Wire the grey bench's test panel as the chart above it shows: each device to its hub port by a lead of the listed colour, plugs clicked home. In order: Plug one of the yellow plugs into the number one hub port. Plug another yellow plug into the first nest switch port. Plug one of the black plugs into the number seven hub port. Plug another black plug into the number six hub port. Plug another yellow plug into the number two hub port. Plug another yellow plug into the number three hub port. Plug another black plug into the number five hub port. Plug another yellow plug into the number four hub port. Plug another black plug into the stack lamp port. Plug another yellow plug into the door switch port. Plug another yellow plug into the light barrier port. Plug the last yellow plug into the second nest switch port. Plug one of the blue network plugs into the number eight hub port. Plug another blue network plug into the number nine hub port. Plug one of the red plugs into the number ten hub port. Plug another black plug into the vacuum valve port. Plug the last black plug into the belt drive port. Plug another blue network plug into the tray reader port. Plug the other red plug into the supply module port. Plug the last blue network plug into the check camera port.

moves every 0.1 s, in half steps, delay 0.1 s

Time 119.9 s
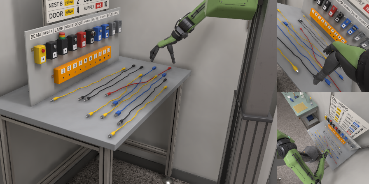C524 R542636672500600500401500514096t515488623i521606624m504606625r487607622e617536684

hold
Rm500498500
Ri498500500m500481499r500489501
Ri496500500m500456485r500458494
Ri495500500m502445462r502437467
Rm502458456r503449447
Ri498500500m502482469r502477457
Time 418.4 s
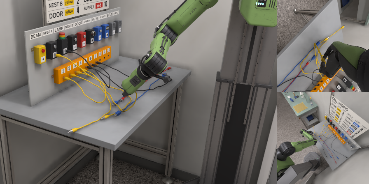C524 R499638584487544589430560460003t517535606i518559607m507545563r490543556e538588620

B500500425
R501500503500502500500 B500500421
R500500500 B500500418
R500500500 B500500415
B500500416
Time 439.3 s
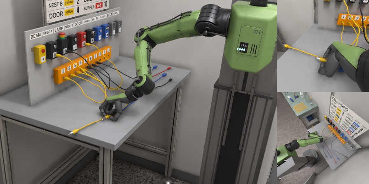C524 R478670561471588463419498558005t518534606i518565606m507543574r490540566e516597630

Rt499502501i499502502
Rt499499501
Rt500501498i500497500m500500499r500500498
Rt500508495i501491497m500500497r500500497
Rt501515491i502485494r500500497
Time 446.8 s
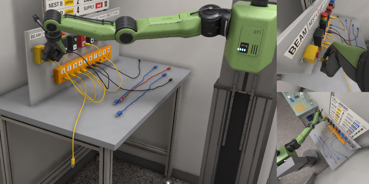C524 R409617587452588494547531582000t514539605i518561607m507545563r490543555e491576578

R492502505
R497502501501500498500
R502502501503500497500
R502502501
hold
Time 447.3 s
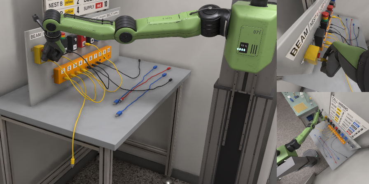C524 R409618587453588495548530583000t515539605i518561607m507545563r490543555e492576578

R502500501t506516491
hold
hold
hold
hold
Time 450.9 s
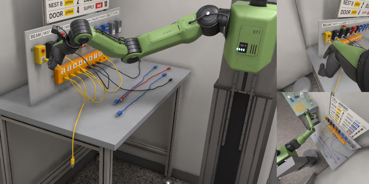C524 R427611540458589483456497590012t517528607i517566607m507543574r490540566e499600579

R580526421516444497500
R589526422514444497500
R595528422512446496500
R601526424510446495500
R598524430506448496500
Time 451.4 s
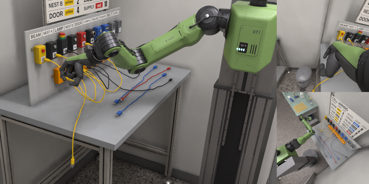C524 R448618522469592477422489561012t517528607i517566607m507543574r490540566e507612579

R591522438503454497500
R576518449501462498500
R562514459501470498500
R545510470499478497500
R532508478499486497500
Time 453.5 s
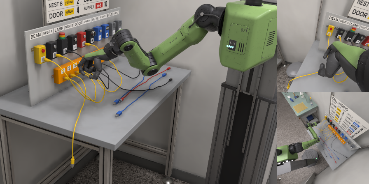C524 R455623571471593479422489561012t517528607i517566607m507543574r490540566e522622618

B500500424
B500500429
B500500437
B500500446
B500500457
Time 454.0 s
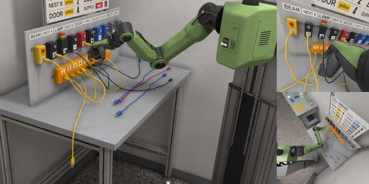C524 R458623611467593486439490578012t517528607i517566607m507543574r490540566e534622641

B500500469
B500500482
R499498497
hold
hold
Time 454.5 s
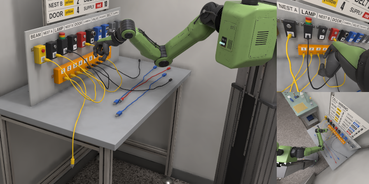C524 R460623621466593488443490582012t517528607i517566607m507543574r490540566e538622646

hold
hold
R498498489500494500500
R497496473499488502500
R495494456499480504500
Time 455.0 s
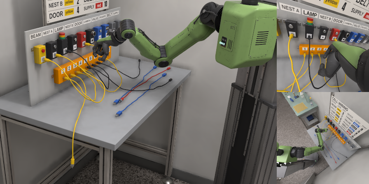C524 R459622618466593486439489579012t517528607i517566607m507543574r490540566e538623644

R494494440499474504500
R491494422498466506500
R486496405498460506500
R483504391497456508500
R481514384495456507500
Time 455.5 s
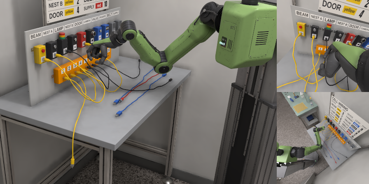C524 R456622595468591474417487555012t517528607i517566607m507543574r490540566e537628631

R479526384496458505500
R478540385497462503500
R477558394496468500500
R478576402494474498500
R483590415495480496500
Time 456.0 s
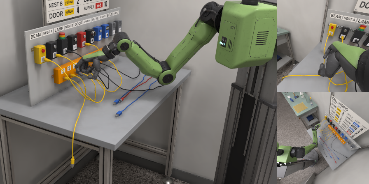C524 R450633570476590464406488530012t517528607i517566607m507543574r490540566e540633610

R488598427493484495500
R494598442492490497500
R498592454492494497500
R499580468492496497500
R500564477494498500500
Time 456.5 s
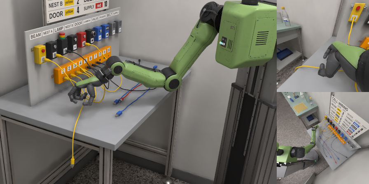C524 R448656555483588457403492522012t517528607i517566607m507543574r490540566e545636602

R502546484
R502532490496500500500
R501518496
hold
R500500500
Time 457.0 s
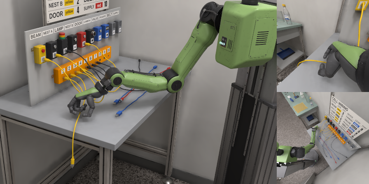C524 R449663552483587454403492522012t517528607i517566607m507543574r490540566e547637601

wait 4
R499500502
hold
hold
hold
Rt500497499i500503500
hold
Rt500498500
hold
R498502495
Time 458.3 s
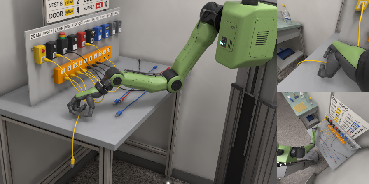C524 R449664553483587454403492522016t517525606i517569607m507543574r490540566e547637601

R497506486501498498500
R496512477500498496500
R495520473498498495500
R498524476
R500524487
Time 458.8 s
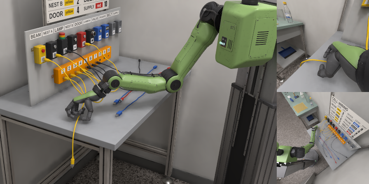C524 R448667547486587453402495520016t517525607i517569607m507543574r490540566e545635597

R500516496500498500500
R500508500
R500502500500500500500
hold
Rt500505500i500495500
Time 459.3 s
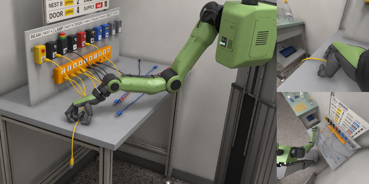C524 R448669547486587453402495520015t517526606i517569607m507543574r490540566e545635597

hold
hold
Ri501495500
hold
Rt500501500i501495500
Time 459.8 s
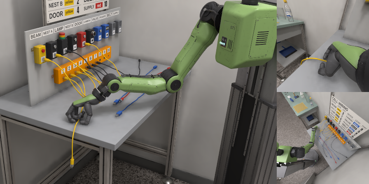C524 R448670547486587453402495520007t518531606i518561608m507543574r490540566e545635597

Rt500502500i500495500
Rt500503500i500495500
Rt499504500i500495500
Rt500504500i501495500
Ri501495500
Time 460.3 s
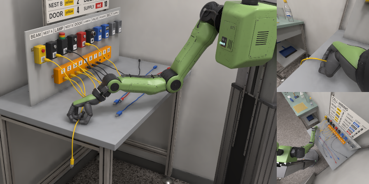C524 R448670547486587453402495520000t518535606i519554608m507543574r490540566e545635597

Rt500503500i501495500
Rt500503500i501495499
Rt499504500
Rt500503498i500496498
Rt500508495i501492494m500500497r500500498
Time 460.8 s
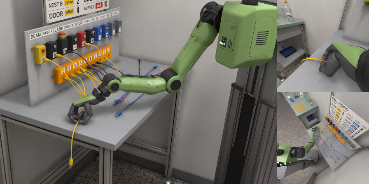C524 R448669547486587453402495520000t518536607i519552609m507543574r490540566e545635597

Rt501510494i502490493r500500497
Rm500500497
Rm500500497r500500497
Rm500500497r500500497
Rm500500497
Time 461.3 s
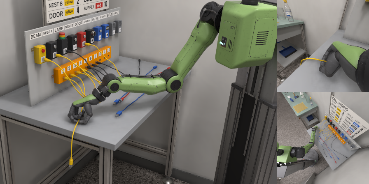C524 R448670547486587453402495520000t518537606i519551608m507544570r490540561e545635597

Rt500510495i502490494m500500497r500500497
Rm500500497
Rt500511494i502489493m500500497r500501497
R500492500m500500497
R500480500t500512494r500501498
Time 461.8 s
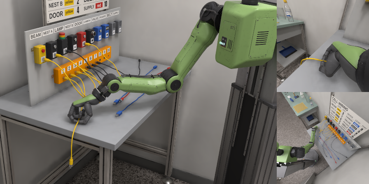C524 R448669547486587453402495520000t518537606i520551608m507544565r490541557e545635597

R504464501499500502500t501512493i502488492m500501498r500501499
R512454502r500501499
R531450509501500498500t501513493r500501499
R554454516500502494500i503487492
R578464527498504493500t501514492i503486491
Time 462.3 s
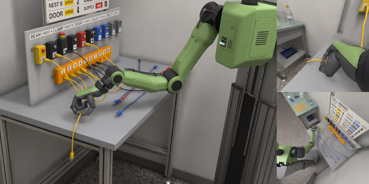C524 R453658549487587453402496521000t519537606i519551608m507545563r490543556e549637599

R599478539496506492500t501516490i503485489
R609492551496508492500t502518489i504483488
R611502558495510496500t502519488i504483487
R608512566494510498500
R606520571496510500500
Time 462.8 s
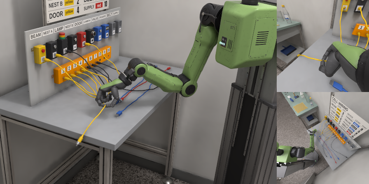C524 R480656562486586450404501528000t519538606i519550607m507545563r490543556e570646612

R598524570497508501500
R587530564497506501500
R566536548498504499500
R543546529499502497500
R521546512499500497500
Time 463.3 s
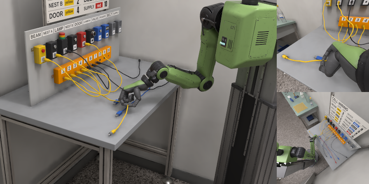C524 R500665577484584449405502532000t519538605i519550607m507545563r490543556e591645632

R508540503499500497500
R503526499
R500510500501500498500
hold
R500502500
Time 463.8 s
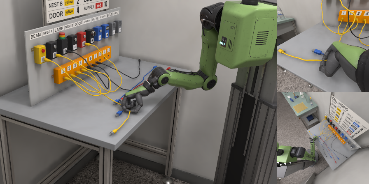C524 R500670577485585449405503532000t519538605i519550607m507545563r490543556e593644632

hold
hold
hold
hold
Rt501515491i503486490m500500501r500500501
Rt500506496i501497496m499501504r500499505
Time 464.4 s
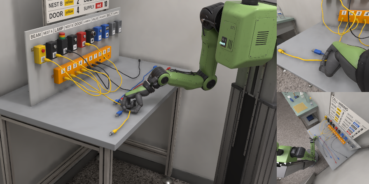C524 R500670577485585449405503532000t519538606i519550607m507545563r490543556e593644632

Rt499496500i499509500m499499508r500498508
Rt499493501i498512501m500499510r500500507
Rt499492502i498512502m500499508r500499505
Rm500501507r500499503
Rt500499500i500502500
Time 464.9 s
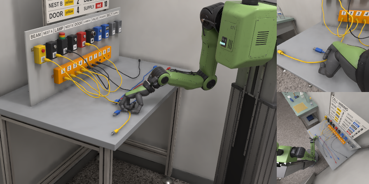C524 R500670577485585449405503532007t517531606i518564608m506543574r490541565e593644632

hold
R503496499
R503484503499500502500
R505472515501502503500i500499500
R512464532503502503500m500500498
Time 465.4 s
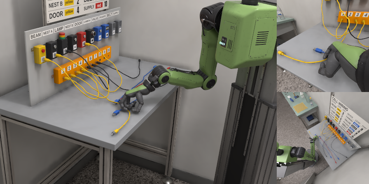C524 R501667578484585449406502533008t517531606i518564608m506544577r490540566e593644634

R513462552505506504500
R511460568506510502500t500499500i500501500
R505468579507518498500t500497500i499502500
R500480585508528490500
R497492584507534488500
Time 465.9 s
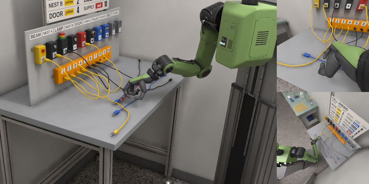C524 R503658598479588458412502548011t517529606i517565608m506544575r490540566e588633657

R497500578506538489500i500501500
R495504566505534491500
R495504554505530493500
R497502542504522495500
R498502529503516497500
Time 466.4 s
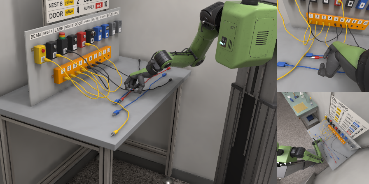C524 R502659612475591466426505568012t517528606i518566608m506544575r490540566e582625667

R498500516501510498500
hold
hold
hold
B500500505
B500500517
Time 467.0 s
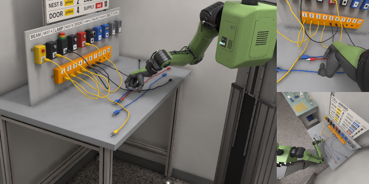C524 R502659614474591467429505571012t517528606i518566608m506544575r490540566e581624668

R501500498 B500500535
B500500552
R499500497 B500500564
R499500497 B500500570
B500500571
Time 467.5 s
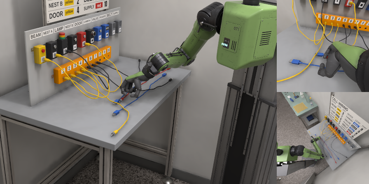C524 R497659592480591463418505557012t517528606i518566608m506544575r490540566e565624659

B500500566
B500500555
B500500540
B500500523
R501500503 B499500511
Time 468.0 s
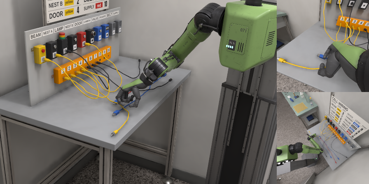C524 R497659569487591461409505541012t517528606i518566608m506544575r490540566e552624648

B496500511
B492500523
B488500538
R501498498 B484499551
B481499561
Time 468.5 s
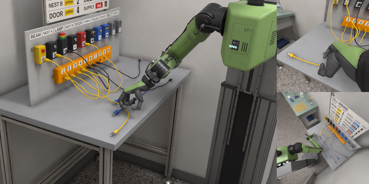C524 R502659561491591459405505532012t517528606i518566608m506544575r490540566e549624644

B478499569
B476498574
B475498580
R501500498 B474498580
R501500498 B475498579
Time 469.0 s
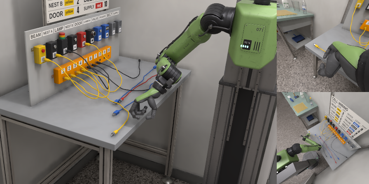C524 R520659537504591459400505503012t517528606i518566608m506544575r490540566e541625632

B476498576
B477498572
B479499562
B483499552
R499500502 B487499542
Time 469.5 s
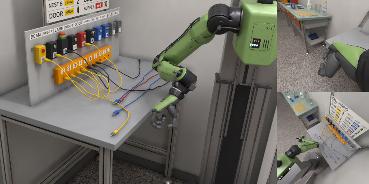C524 R539659524513591460402505480012t517528606i518566608m506544575r490540566e538625620

B491499530
B495500516
R499500502
hold
hold
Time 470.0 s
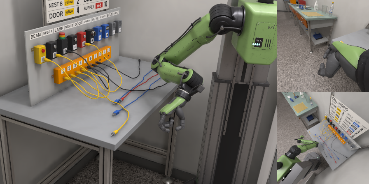C524 R542659522514591461403505476012t517528606i518566608m506544575r490540566e537624618

R501500498
hold
hold
hold
R487498501501504503500
R471498504502510505500
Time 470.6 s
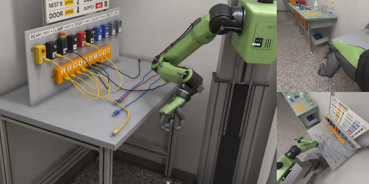C524 R542659522514591461403505477012t517528606i518566608m506544575r490540566e536624617

R452496508502518507500
R436496511501524509500
R417494516502534511500
R402494522501540515500
R390496526498546516500
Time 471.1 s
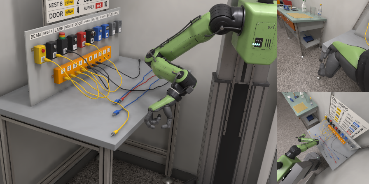C524 R520658527493592461400495505012t517528606i518566608m506544575r490540566e527615615

R385498528494550517500
R392504528491550514500
R403512530490546511500
R424516527490538509500
R440518525492530505500
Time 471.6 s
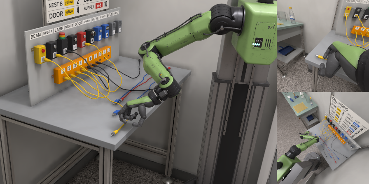C524 R495661534469587462411488543012t517528606i518566608m506544575r490540566e521608613

R458516516492522504500
R472514511493514502500
R487508506
R496502505500502500500
hold
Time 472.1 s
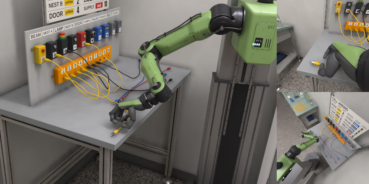C524 R490663536465585461415489551012t517528606i518566608m506544575r490540566e521608613

hold
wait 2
R496506492499498497500t500501500i500498500
R491512484499496497500t501506498i501494497m500499498r500500499
R487522478498494495500t500502499i500498499m500500499r500500501
R487530476496496492500t500507498i501494498m500500497r500500498
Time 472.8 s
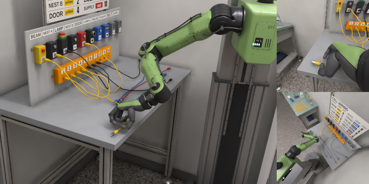C524 R488666533468586460414491550006t518532605i518562606m506543573r490540565e522610612

R491530484496498492500t500499501i500500501m500500501r500500501
R496522492t500503499i500496499m500500499r500500498
R499512497t500496502i499503502m500500502r500500501
R500506500i499503502r500500501
Rt498494504i499504502m500500502
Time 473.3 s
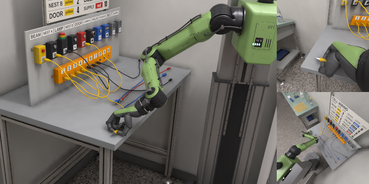C524 R488670531471586458413495549003t519534604i518561607m506543573r490540565e524614610

Rt499503500i501495498m500500499r500500499
Rt500511496i502488494m500500497r500500497
R497506501500500500500t501516492i504482490
Rt501516493m500500497r500500497
Rm500500497r500500497
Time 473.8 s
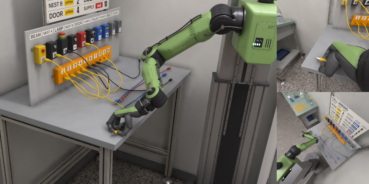C524 R488670531471586458413495549000t519536604i518559606m506543571r490540563e524614610

Ri503485492m500500497
Rm500500497r500500497
Rt501515492m500500497
R495504502m500500497r500501497
R495498502502500501500
